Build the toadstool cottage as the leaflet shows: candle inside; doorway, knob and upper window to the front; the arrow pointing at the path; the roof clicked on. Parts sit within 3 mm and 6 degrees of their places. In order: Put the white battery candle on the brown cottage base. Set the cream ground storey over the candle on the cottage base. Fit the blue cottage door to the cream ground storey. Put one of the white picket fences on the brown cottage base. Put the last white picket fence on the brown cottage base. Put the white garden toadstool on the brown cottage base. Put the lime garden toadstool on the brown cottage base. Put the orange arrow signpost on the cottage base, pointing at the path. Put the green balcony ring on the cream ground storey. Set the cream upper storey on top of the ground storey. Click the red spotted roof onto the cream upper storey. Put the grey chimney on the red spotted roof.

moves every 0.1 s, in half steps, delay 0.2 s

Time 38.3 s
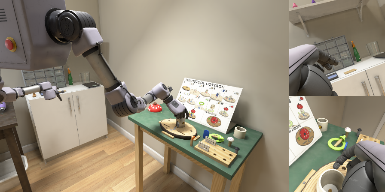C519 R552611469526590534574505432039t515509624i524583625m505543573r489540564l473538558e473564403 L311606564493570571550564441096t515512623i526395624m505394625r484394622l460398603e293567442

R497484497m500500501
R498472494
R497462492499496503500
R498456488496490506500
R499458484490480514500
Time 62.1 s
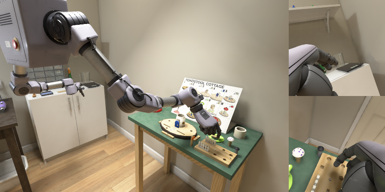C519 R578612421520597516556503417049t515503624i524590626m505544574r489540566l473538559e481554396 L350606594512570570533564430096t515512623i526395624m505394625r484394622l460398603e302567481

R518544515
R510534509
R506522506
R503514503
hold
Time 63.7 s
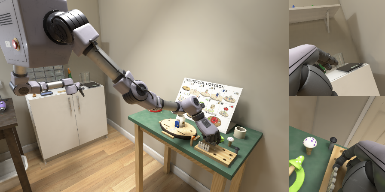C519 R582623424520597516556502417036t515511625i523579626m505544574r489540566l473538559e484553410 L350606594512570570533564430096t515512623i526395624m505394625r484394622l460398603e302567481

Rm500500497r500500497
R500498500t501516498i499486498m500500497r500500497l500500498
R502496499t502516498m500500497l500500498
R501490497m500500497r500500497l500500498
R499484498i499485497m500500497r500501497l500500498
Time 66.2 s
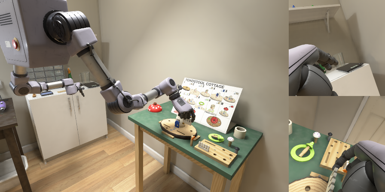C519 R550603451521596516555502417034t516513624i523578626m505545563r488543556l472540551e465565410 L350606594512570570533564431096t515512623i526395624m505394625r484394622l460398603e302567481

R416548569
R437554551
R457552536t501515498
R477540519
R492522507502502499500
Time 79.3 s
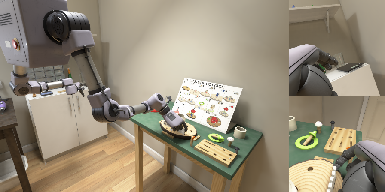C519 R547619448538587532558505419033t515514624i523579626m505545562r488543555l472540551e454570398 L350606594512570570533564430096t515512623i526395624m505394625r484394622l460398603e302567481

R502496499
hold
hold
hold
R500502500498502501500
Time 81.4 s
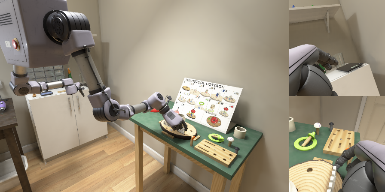C519 R547618448538588529557502418033t515514624i523579626m505545562r488543555l472540551e454570400 L350606594512570570533564430096t515512623i526395624m505394625r484394622l460398603e302567481

hold
R500502500
R500504500497500499500
R498508501497500497500
R498512501497500497500
R498512501
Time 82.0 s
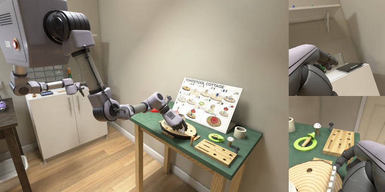C519 R547619448539588528557501418033t515514624i523579626m505545562r488543555l472540551e454570401 L350606594512570570533564430096t515512623i526395624m505394625r484394622l460398603e302567481

R500510500
hold
hold
hold
R497504499
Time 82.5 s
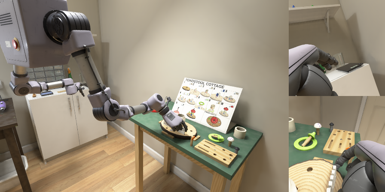C519 R547620448540588527557500418033t516514624i523579626m505545562r488543555l472540551e453570401 L351606594512570570533564430096t515512623i526395624m505394625r484394622l460398603e302567481

R497502499
R497498499
R497494499
R498492501
R500492500
hold
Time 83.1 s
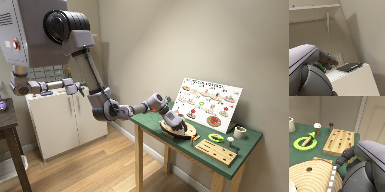C519 R547619448540588527557500418033t515514624i523579626m505545562r488543555l472540551e453570401 L350606594512570570533564430096t515512623i526395624m505394625r484394622l460398603e302567481

hold
hold
R500500500501500497500
R500502500501502496500
R500504500502502493500
R500504500501502491500
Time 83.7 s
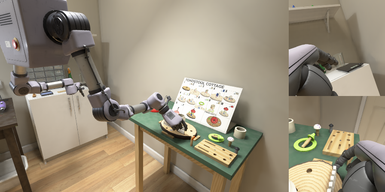C519 R547619448541587528557500418033t515514624i523579626m505545562r488543555l472540551e453570401 L350606594512570570533564430096t515512623i526395624m505394625r484394622l460398603e302567481

R500502500502500493500
R500502500502500495500
hold
hold
hold
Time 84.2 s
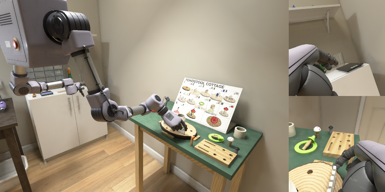C519 R547619448546584528556498417033t515514624i523579626m505545562r488543555l472540551e452570400 L350606594512570570533564430096t515512623i526395624m505394625r484394622l460398603e302567481

R499502498
R499504498500502500500
R499508498
R500508500
R500508500
R500506500
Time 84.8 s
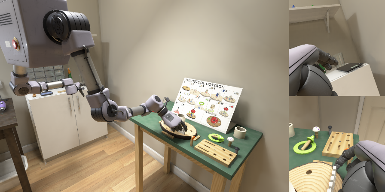C519 R547620448546584528555498417033t515514624i523579626m505545562r488543555l472540551e452570401 L350606594512570570533564430096t515512623i526395624m505394625r484394622l460398603e302567481

R500504500
hold
hold
R500504500
R500508500
R500512500
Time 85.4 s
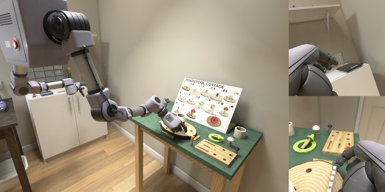C519 R547621448546584528555498417033t515514624i523579626m505545562r488543555l472540551e452570401 L350606594512570570533564430096t515512623i526395624m505394625r484394622l460398603e302567481

R500510500
hold
hold
hold
Rt501508499i499492499
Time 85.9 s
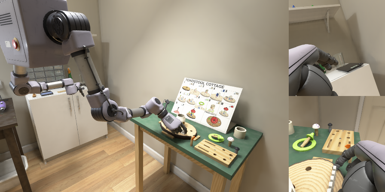C519 R547623448546584528555497417033t515514624i523579626m505545562r488543555l472540551e452570402 L350606594512570570533564430096t515512623i526395624m505394625r484394622l460398603e302567481

Rt499500500i500499500
Rt500499500i500501500
hold
Rt500499500i500501500
R500502500t500499500i500501500
Rt500494500i501505500m500500501r500500501
Rt500491500i501507500m500499505r500498505l500499504
Rt499490500i500505500m500498507r500497506
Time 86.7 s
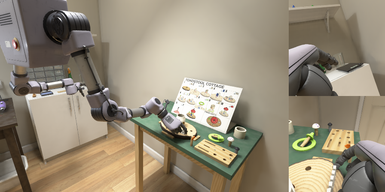C519 R547623448546584528555498417037t516512624i524583626m505545563r488543555l472540551e452570401 L350606594512570570533564430096t515512623i526395624m505394625r484394622l460398603e302567481

Rt499492500m500498508r500497507l500499504
Rt499495500m500500506r500499506l500499505
Rt499497500m500501504
R498498501m500501503l500499504
R497494499t498499500r500501501
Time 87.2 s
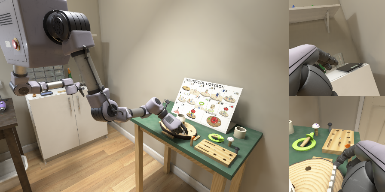C519 R547623448546584528555498417048t516502624i524587626m505543572r489539565l473538558e452570402 L350606594512570570533564430096t515512623i526395624m505394625r484394622l460398603e302567481

R497486497t499502500
R494476496t500503500
R495462491499496498500t501504500
R495452485502492499500
R503446472504484499500
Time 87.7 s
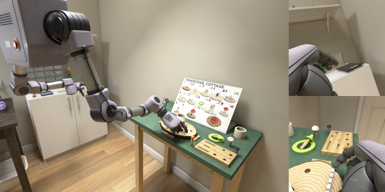C519 R546619447546584528556497417047t515504624i524587626m505544574r489540566l473538560e451571399 L350606594512570570533564430096t515512623i526395624m505394625r484394622l460398603e302567481

R512446456506470500500
R520456447506460500500
R521468444506458500500
R518480454506462500500
R513490466505472502500
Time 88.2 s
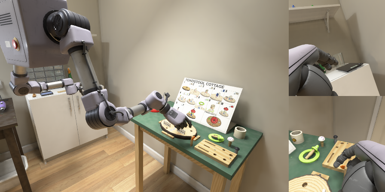C519 R548607437537582543575500434046t515505624i524587626m505544574r489540566l473538560e457562372 L350606594512570570533564430096t515512623i526395624m505394625r484394622l460398603e302567481

R508496480503486501500
R504498492503494501500
hold
R500500500500500500500
hold
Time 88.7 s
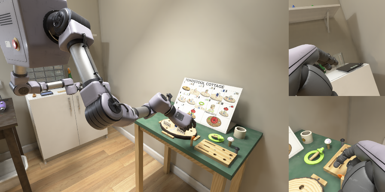C519 R550606432530581550583503445046t515505624i524587626m505544574r489540566l473538560e462553360 L350606594512570570533564430096t515512623i526395624m505394625r484394622l460398603e302567481

hold
B500497502
B499488506
B498476512
B497463518
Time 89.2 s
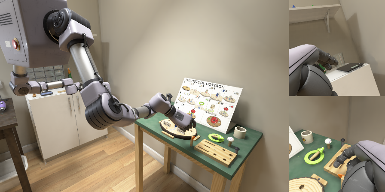C519 R551606433530581550583503445046t515505624i524587626m505544574r489540566l473538560e464553360 L350606593511570570533564431096t515512623i526395624m505394625r484394622l460398603e303567479

B496452524
B495442529
B494437532
B494433534
B495432535
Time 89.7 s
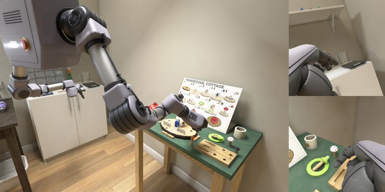C519 R569606432526581552588502452046t515505624i524587626m505544574r489540566l473538560e489553353 L356606575505570571539564434096t515512623i526395624m505394625r484394622l460398603e319566458

B495433534
B495436533
B495445528
B496453524
B497464518
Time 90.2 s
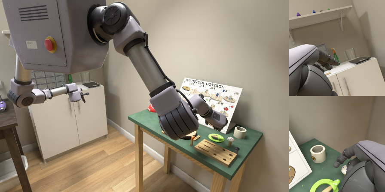C519 R594606435520581554593502463046t515505624i524587626m505544574r489540566l473538560e523553347 L366606552497570571547564439096t515512623i526395624m505394625r484394622l460398603e342567431

B498476512
B499489506
hold
hold
hold
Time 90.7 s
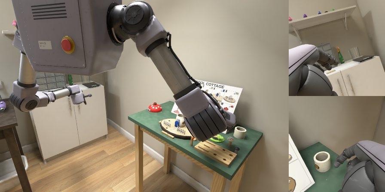C519 R603606437518581555594502466046t515505624i524587626m505544574r489540566l473538560e535553346 L369606545494570571549564441096t515512623i526395624m505394625r484394622l460398603e350567423

hold
hold
hold
R505500496495496504500i500499500
R510498492489492510500t500504500i500495500
R516498486481486519500t500508500i499492500
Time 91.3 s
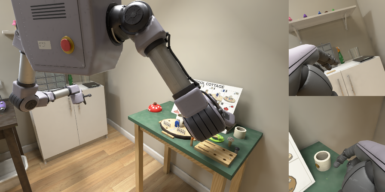C519 R602606437517582555594503466046t515505624i524587626m505544574r489540566l473538560e536552346 L369606545494570571549564441096t515512623i526395624m505394625r484394622l460398603e350567423

R519500483476478528500t500510500i499490500
R524502479472470535500t500510500i499489500
R528504476471464540500t500509500i499489500
R529506473476460542500t500508500i500495500
R528508471485458543500t500499500
